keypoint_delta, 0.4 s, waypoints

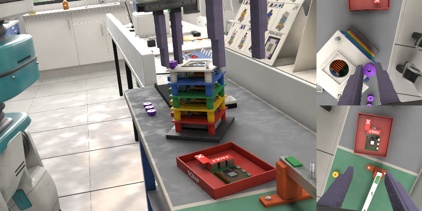R 118 130 631, 0 100 0, 92 0 38, 64. L 13 183 912, 0 100 0, -88 0 -48, 25. Base. Camera 379, -3 30 95, 99 11 0

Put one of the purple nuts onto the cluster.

R500500500 L500500500487500492513500508 B500500500
